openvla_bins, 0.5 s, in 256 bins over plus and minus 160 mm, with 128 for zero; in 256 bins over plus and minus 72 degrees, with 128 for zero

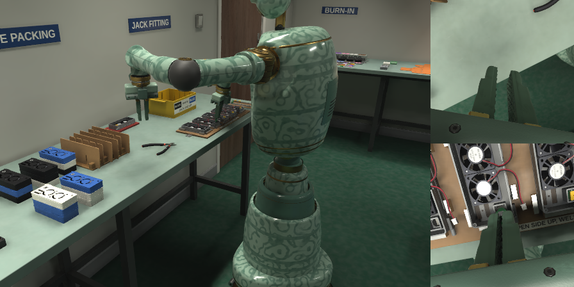R 11 -137 1745, -18 86 48, 49 -34 80, 3. L -262 -97 1306, -1 92 39, 96 -10 27, 13. Base. Camera 607, 0 -92 -38

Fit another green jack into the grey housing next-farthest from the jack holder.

127 131 128 129 130 128 0 128 128 128 128 128 128 31 128 128 128
